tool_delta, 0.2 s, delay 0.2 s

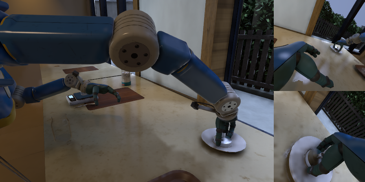R 310 388 563, 0 100 0, 72 0 70, 58, tips 16 4 124, 21 77 126, 5 77 125. L -141 301 745, 45 41 -80, -87 0 -49, 91, tips 15 6 124, 21 -100 126, 4 -100 125. Base. Camera 411, -1 33 94, 100 3 0

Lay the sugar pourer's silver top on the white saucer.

R501497466500500500512t499500501i500512500m500512500 L500500500t500500500i500500500m500500500
